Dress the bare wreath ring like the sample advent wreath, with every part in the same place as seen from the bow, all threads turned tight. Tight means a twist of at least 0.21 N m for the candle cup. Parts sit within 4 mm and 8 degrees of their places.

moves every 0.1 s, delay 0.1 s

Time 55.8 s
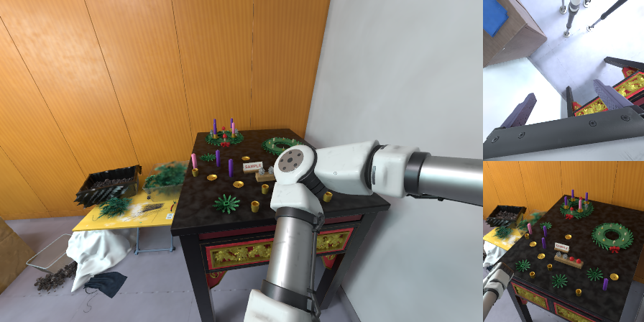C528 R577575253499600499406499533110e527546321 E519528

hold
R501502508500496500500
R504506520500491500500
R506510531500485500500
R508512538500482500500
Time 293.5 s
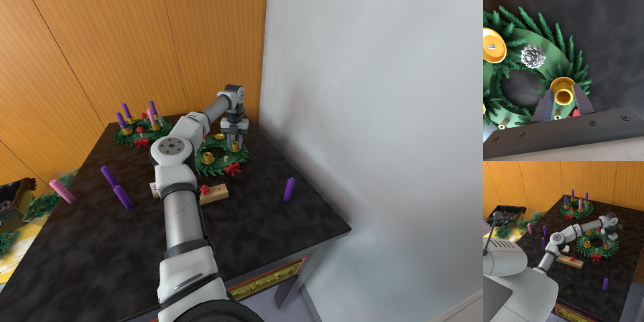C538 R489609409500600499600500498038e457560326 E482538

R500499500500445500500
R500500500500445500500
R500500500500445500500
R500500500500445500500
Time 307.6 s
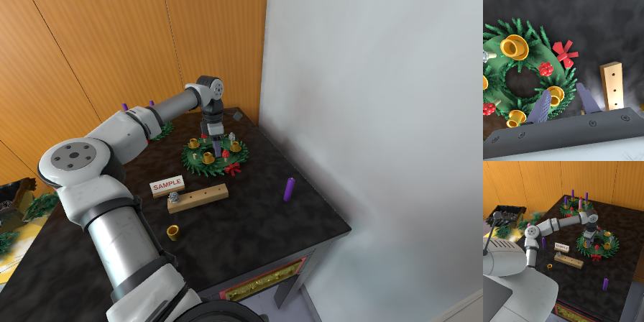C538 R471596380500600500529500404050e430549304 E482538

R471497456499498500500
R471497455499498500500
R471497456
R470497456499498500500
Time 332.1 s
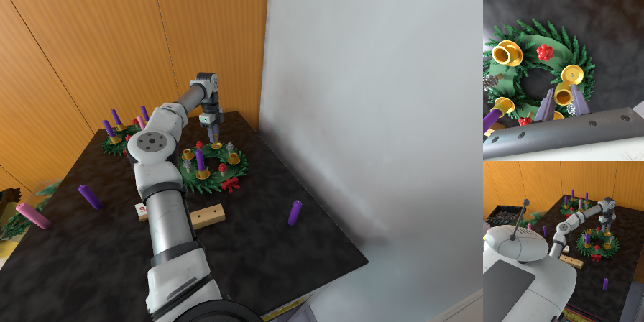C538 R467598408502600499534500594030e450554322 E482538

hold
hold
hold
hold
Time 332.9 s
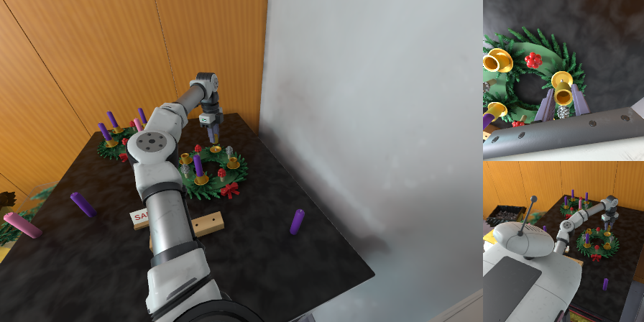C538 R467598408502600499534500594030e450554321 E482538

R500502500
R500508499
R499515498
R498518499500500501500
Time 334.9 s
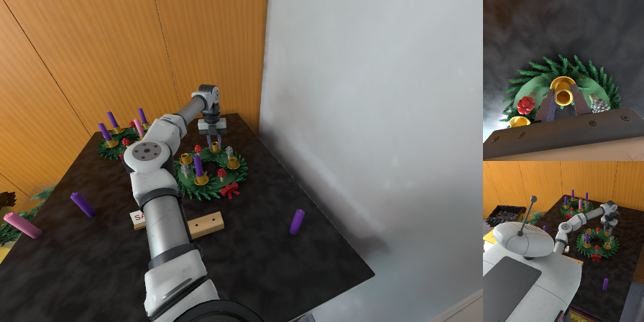C538 R467608408500600499600500503030e446560321 E482538

R499502500501558500500
R499502500501558500500
R499502500500557500500
R499502500500557500500
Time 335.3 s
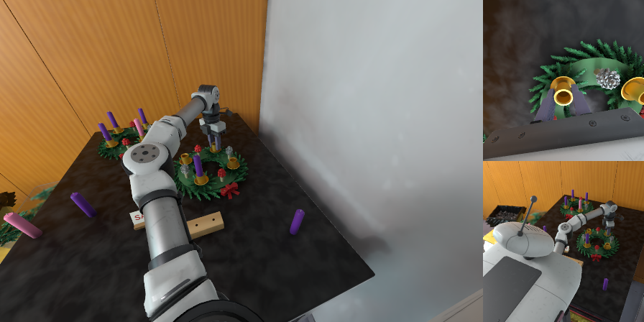C538 R467608408501600499564499423030e446562321 E482538

R500502500500558500500
R499502500500558500500
R499502500500557500500
R499502500500557500500
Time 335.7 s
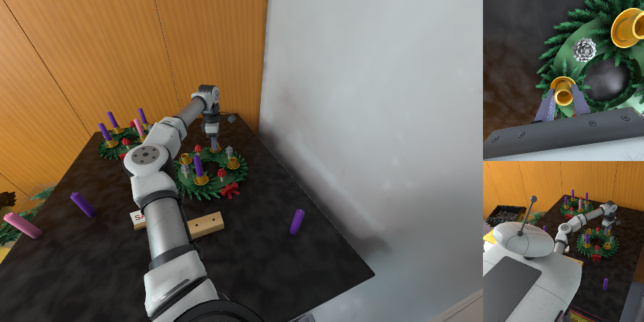C538 R467608407501600499488499401030e446563321 E482538

R499502500500557500500
R499502500500558500500
R499502500501558500500
R499502500501557500500
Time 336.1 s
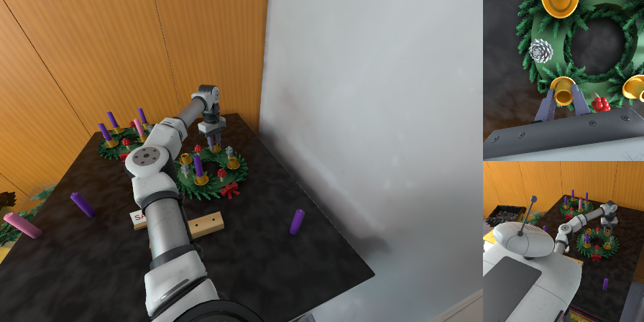C538 R467608407501600499420500440030e446564321 E482538

R499502500500557500500
R499502500500554500510
R499502500500535500508
R499502500500515500500
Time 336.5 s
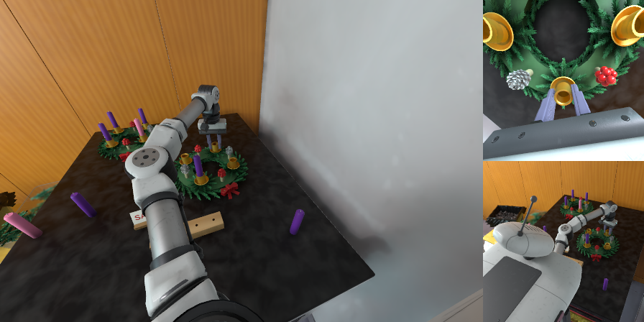C538 R467608407501600499400501501030e446564321 E482538

hold
hold
hold
R501499500
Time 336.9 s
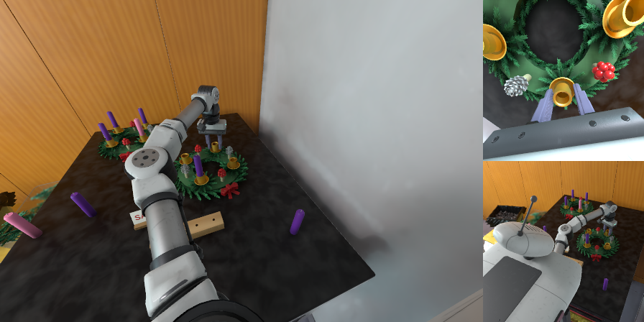C538 R466609407501600499400501507038e445565321 E482538

hold
hold
hold
R500500500500477500500
R500500500500454500500
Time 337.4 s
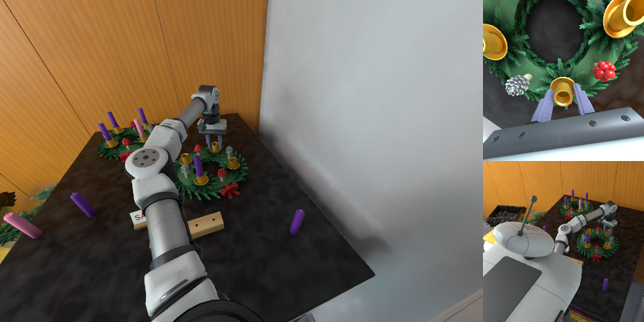C538 R467608407501600499400501505038e446564321 E482538

R500500500500443500500
R500500500500442500500
R500500500499442500500
R500500500499442500500
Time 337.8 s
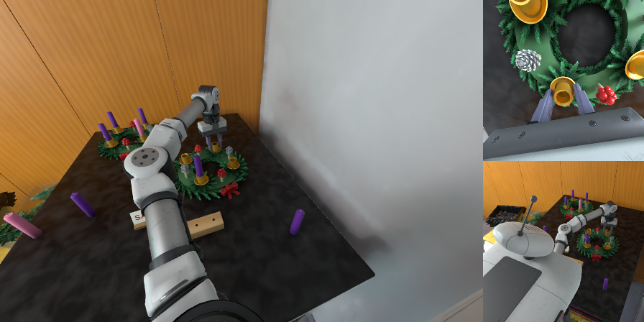C538 R467608407501600499420500440038e445564321 E482538

R500500500500442500500
R500500500500442500500
R500500500500442500500
R500500500500442500500
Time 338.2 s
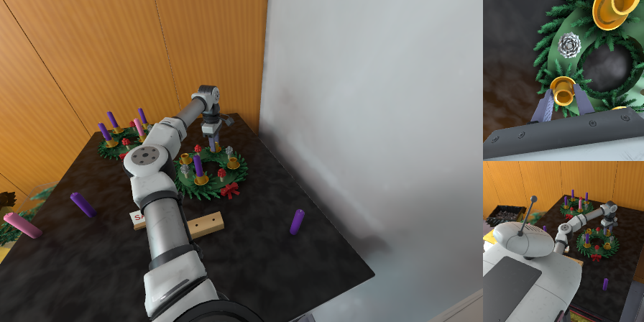C538 R467608407500600499501499400038e446562321 E482538

R500500500500442500500
R500500500500442500500
R500500500500442500500
R500500500500442500500
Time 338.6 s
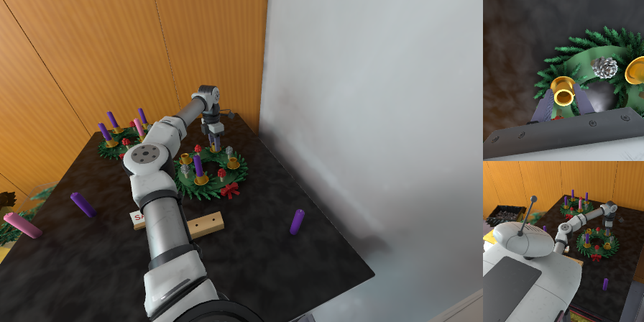C538 R467608407500600499567499425038e446562321 E482538

R500500500500442500500
R500500500500442499500
R500500500500442499500
R500500500499442500500
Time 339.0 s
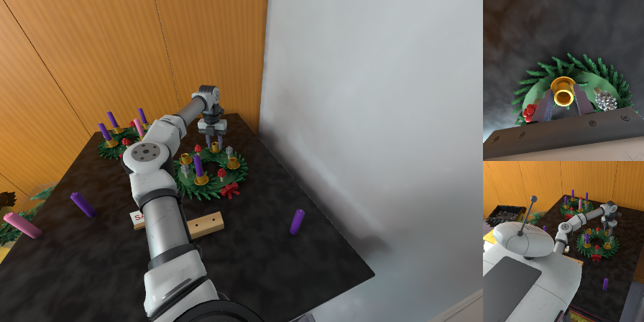C538 R467608407500600499600500498038e446560320 E482538

R500500500499442500500
R501500500500442500500
R500500500500442500500
R500500500500442500500
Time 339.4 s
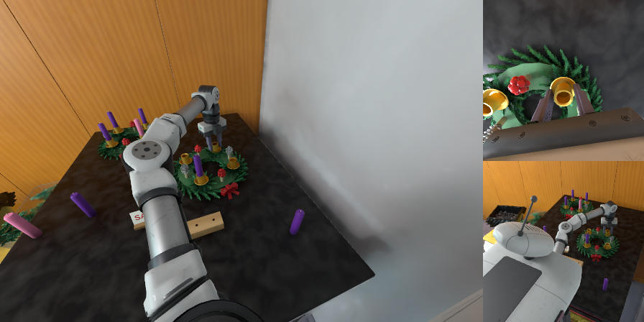C538 R467609407501600499569500572038e446559320 E482538

R500500500499442500500
R500500500499442500500
R500499500500442500500
R500500500500442500500
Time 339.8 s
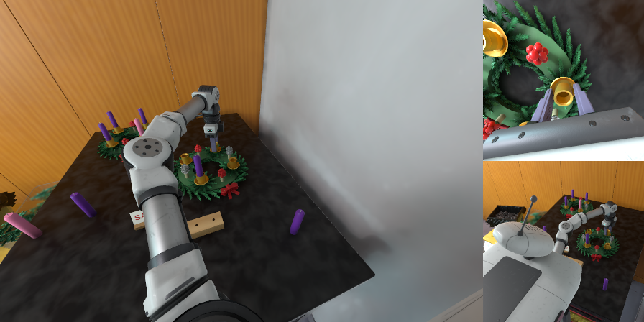C538 R467609407501600499494501600038e447557320 E482538

R500500500500442500500
R500500500499446500488
R500500500500465500500
R500500500500486500500
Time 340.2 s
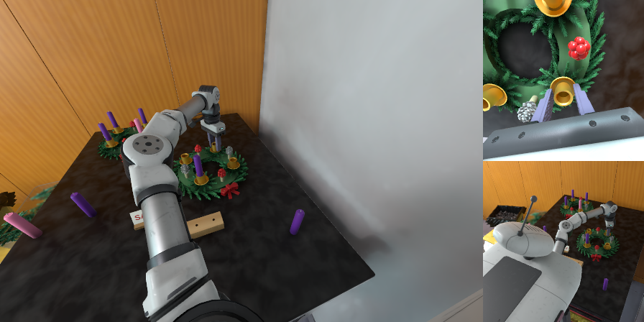C538 R467608407500600499419501559038e448555319 E482538

hold
R500500500500505500500
R500500500500524500500
R500500500500544500500
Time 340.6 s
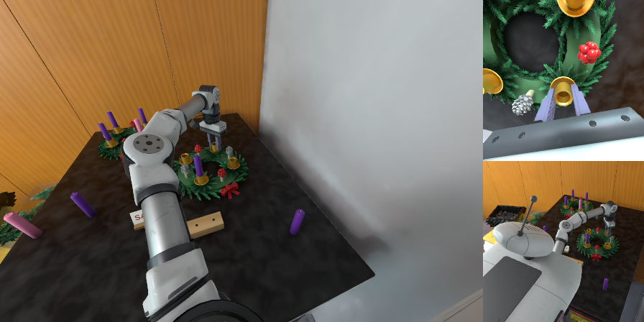C538 R467608407500600499417501556030e448555319 E482538

R500500500500556500500
R499500500500558500500
R499500500500558500500
R499500500500558500500
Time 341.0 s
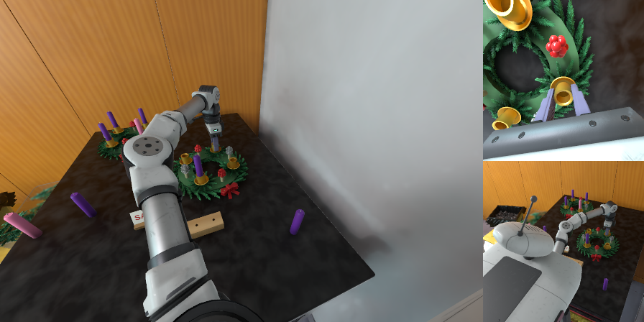C538 R467609407501600499484501599030e447557320 E482538

R499500500501558500500
R499500500501558500500
R499500500500558500500
R499500500500559500500
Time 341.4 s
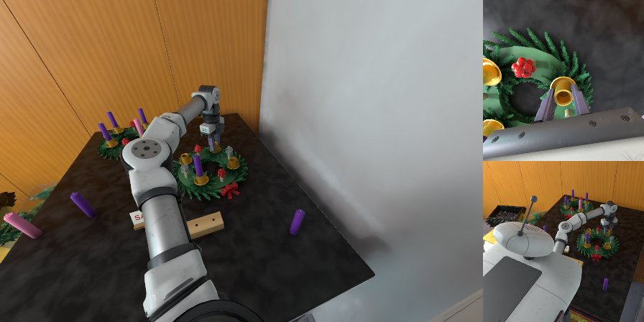C538 R467609407500600499553500585030e446558320 E482538

R499500500501559500500
R499500500501558500500
R500500501500558500500
R500500501500558500500
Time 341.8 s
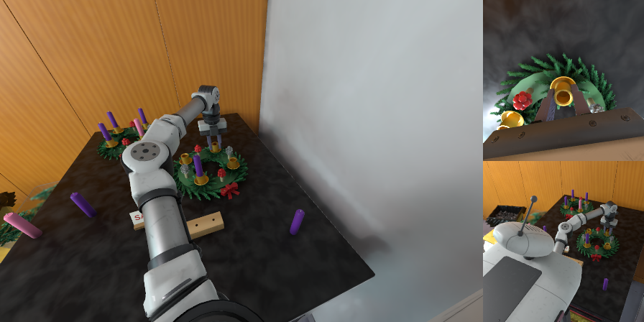C538 R467609407500600499598500518030e446560320 E482538

R500500500500558500500
R499500500501558500500
R499500500500559500500
R500500500500559500500
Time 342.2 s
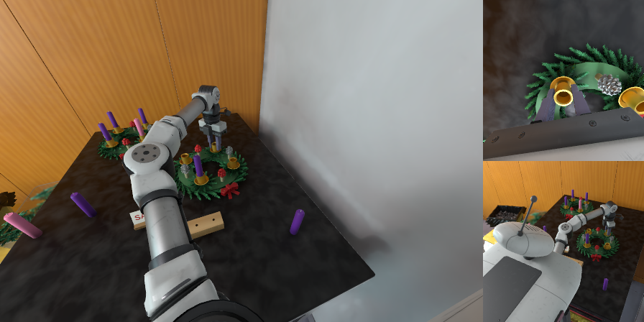C538 R467609407500600499573499432030e446562321 E482538

R500500500500558500500
R500500500500558500500
R500500500500558500500
R500500500500558500500
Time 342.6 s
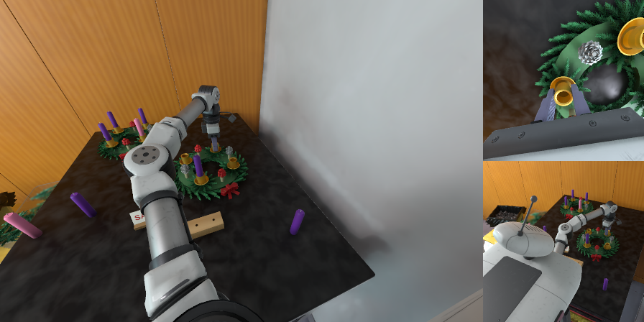C538 R467609407500600499499499400030e446563321 E482538

R500500500500558500500
R500499500500559499500
R500499500500559499500
R500499500501558500500
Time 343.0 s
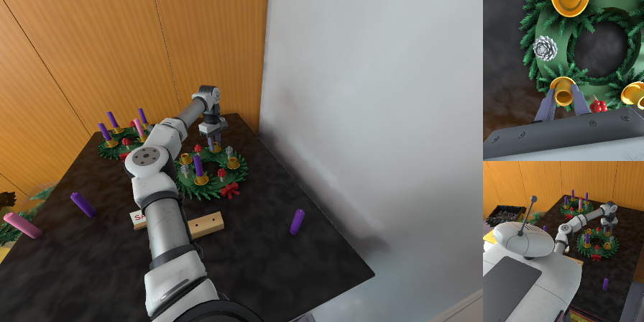C538 R467609407501600499426500433030e446564321 E482538

R500499500501558500500
R499499500500554500510
R499499500500535500508
R499499500500514500500
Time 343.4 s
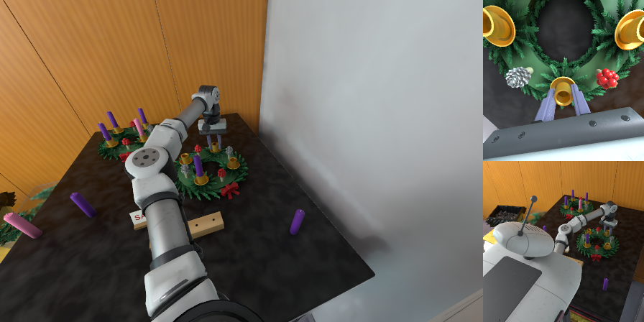C538 R467609407500600499400500497030e446564321 E482538

R499499500500503500500
hold
hold
hold
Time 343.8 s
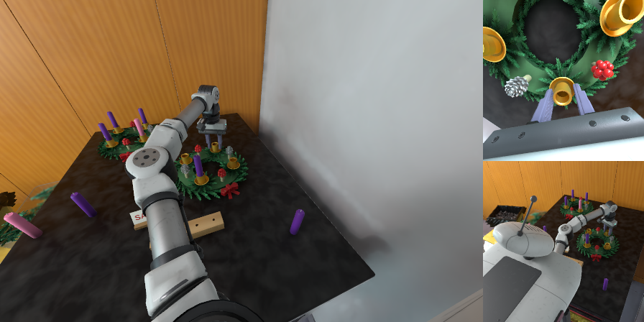C538 R466608408500600499400500510038e446564321 E482538

hold
R500500500500477500500
R501500500500454500500
R500500500500442500500
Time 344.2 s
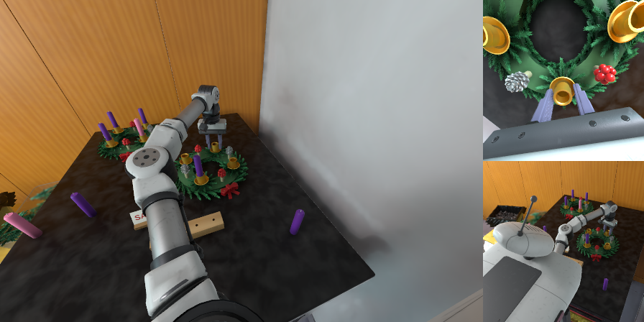C538 R467608408500600499402500479038e446564321 E482538

R500500500500442500500
R500500500500442500500
R500500500500442500500
R500500499500441500500
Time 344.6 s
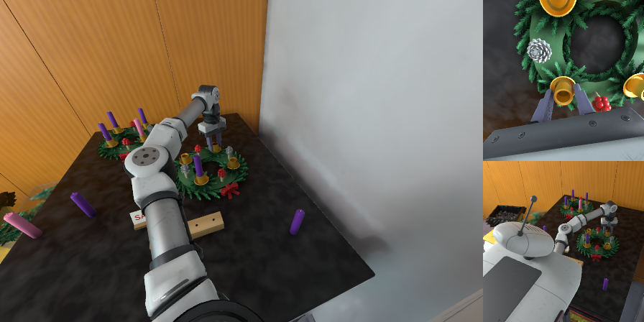C538 R467608408500600499441500420038e446563321 E482538

R500500499500441500500
R500500500500442500500
R500501501500442499500
R501500500500442499500
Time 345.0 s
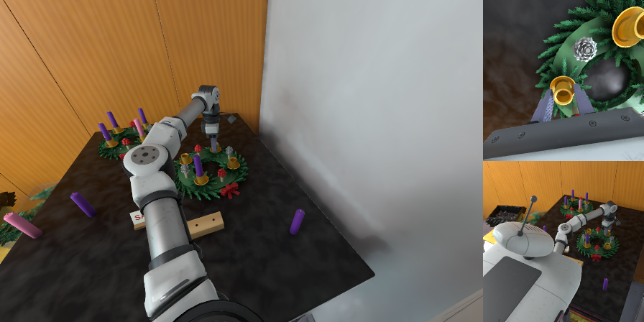C538 R466609407500600499529499404038e446562321 E482538

R500500500499442500500
R500499500499442500500
R500500500500441500500
R500500500500441500500
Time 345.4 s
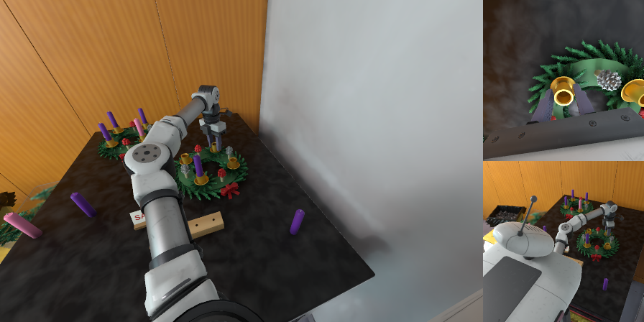C538 R466608407501600499590499457038e446561321 E482538

R500500500500442500500
R501500500500442500500
R500500500500442500500
R500500500500442500500
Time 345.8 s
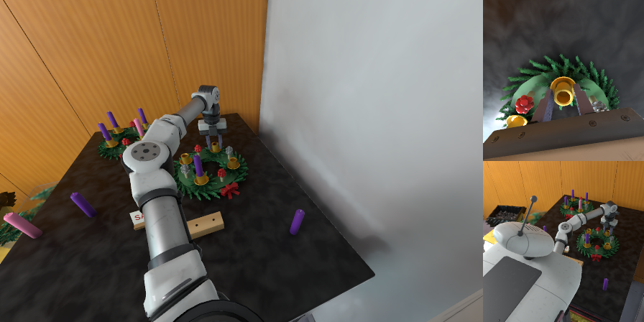C538 R467609407501600499596500528038e446560320 E482538

R500500500499442500500
R500500500499441500500
R500500500500441500500
R500500500500442500500
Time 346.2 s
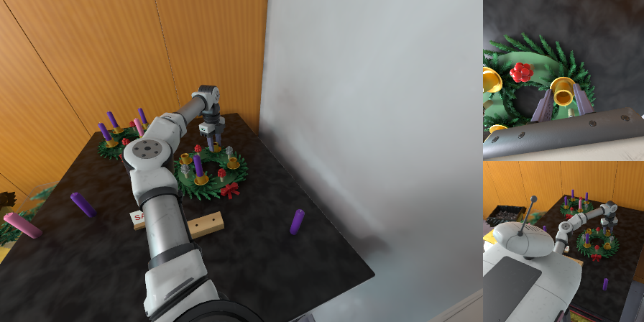C538 R467608407500600499544501590038e447558320 E482538

R500500500500442500500
R500500500500442500500
R500500500499442500500
R500500500499442500500
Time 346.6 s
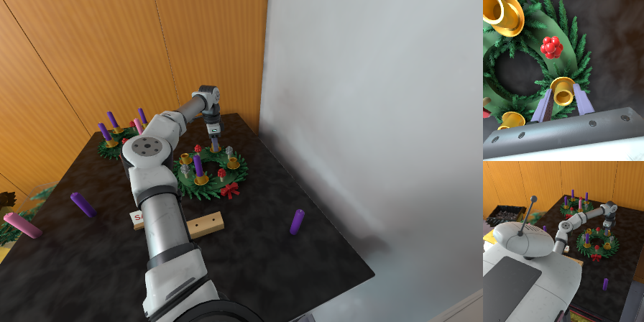C538 R467609407500600499464501593038e447556320 E482538

R500500500500445500488
R500500500500465500500
R500499500500486500500
hold
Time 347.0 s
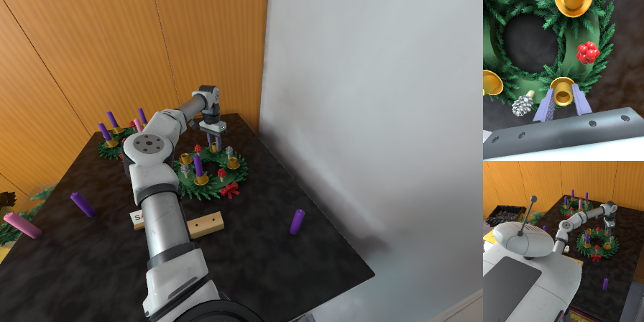C538 R467608407500600499416501554030e448555320 E482538

R500500500500505500500
R500500500500524500500
R500500500500544500500
R500500500500556500500
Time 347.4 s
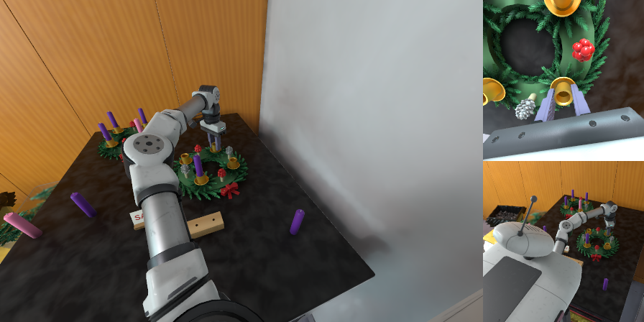C538 R467608407500600499430501571030e448555320 E482538

R500500500500558500500
R500500500500558500500
R500500500500558500500
R500500500500559499500
